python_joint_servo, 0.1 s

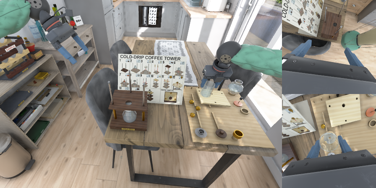R joints 87 73 -89 121 75 -82 60, 685 -416 205, 25 -5 -97, -18 -98 1, 58. L joints 90 55 -76 105 118 -83 -49, 737 203 379, -10 -52 -85, -98 19 1, 110. Torso joints 640. Base. Camera 146 -9 647, 75 -7 -66, -9 -100 0
right.servo_j([1.517, 1.278, -1.546, 2.116, 1.310, -1.425, 1.041])
right.gripper.move(0.058)
left.servo_j([1.571, 0.954, -1.319, 1.830, 2.058, -1.445, -0.853])
left.gripper.move(0.110)
torso.move(0.640)
base.move(0.000, 0.000, 0.000)

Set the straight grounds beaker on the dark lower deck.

right.servo_j([1.693, 1.186, -1.713, 2.130, 1.348, -1.414, 1.149])
right.gripper.move(0.052)
left.servo_j([1.566, 0.953, -1.309, 1.830, 2.056, -1.449, -0.850])
torso.move(0.639)
